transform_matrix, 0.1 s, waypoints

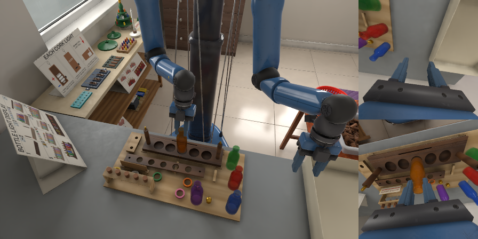R 395 1 166, 26 0 -97, 0 100 0, 25. L 507 432 242, 20 0 -98, 0 100 0, 50. Base. Camera 936 157 855, -65 -20 -74, -26 96 -3
right matrix: -0.965 -0.004 0.262 0.395 -0.004 1.000 0.000 0.001 -0.262 -0.001 -0.965 0.166; gripper: 0.025
left matrix: -0.979 -0.001 0.205 0.507 -0.001 1.000 0.003 0.432 -0.205 0.003 -0.979 0.242; gripper: 0.050
base: 0.000 0.000 0.000

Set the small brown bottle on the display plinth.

right matrix: -0.966 -0.003 0.258 0.395 -0.002 1.000 0.005 0.001 -0.258 0.004 -0.966 0.158; gripper: 0.000
left matrix: -0.979 -0.001 0.205 0.506 -0.001 1.000 0.003 0.432 -0.205 0.003 -0.979 0.242; gripper: 0.049
